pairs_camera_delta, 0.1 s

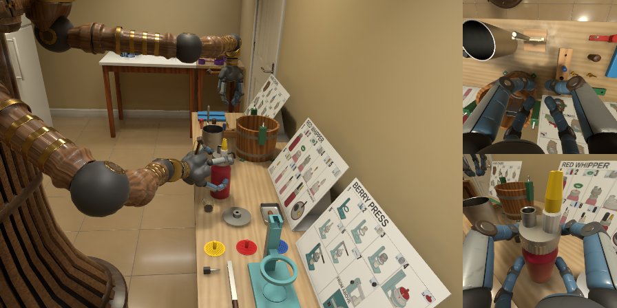R -47 53 1278, 63 0 77, 31 92 -25, 96, tips 0 -58 178, 58 1 178, 5 57 178, -56 -6 177. L -7 -264 1665, -5 93 37, -82 -25 52, 35, tips 0 27 178, 27 0 178, 0 -27 179, -27 0 179. Base. Camera 783, 6 -88 -47

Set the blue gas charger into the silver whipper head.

R: position x=+0 y=+1 z=+1 rotation rx=+0.5 ry=+0.3 rz=-0.4 grip=-15 thumb thumb_x=+2 thumb_y=+20 thumb_z=-5 index index_x=-30 index_y=-19 index_z=-11 middle middle_x=-22 middle_y=-27 middle_z=-9 ring ring_x=+25 ring_y=+23 ring_z=-9 | L: position x=-13 y=+3 z=+50 rotation rx=+2.7 ry=+0.1 rz=+0.2 grip=+1 thumb thumb_x=+0 thumb_y=+0 thumb_z=+0 index index_x=+0 index_y=+0 index_z=+0 middle middle_x=+0 middle_y=+0 middle_z=+0 ring ring_x=+0 ring_y=+0 ring_z=+0 | base forward=+0 left=+0 turn_left=+0.0
